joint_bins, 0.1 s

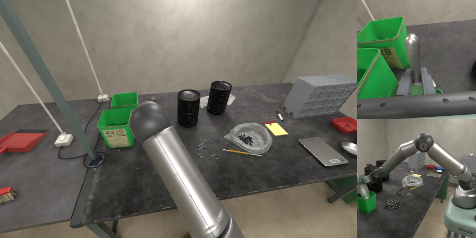R joints -34 48 -28 90 -26 -18 -131, 784 188 220, 85 17 -50, 15 -99 -8, 17. Torso joints 527. Base. Camera 17 136 789, 76 -13 -64, -17 -99 0

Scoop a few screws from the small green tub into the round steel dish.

125 131 125 131 132 123 127 0 128 128 128 128
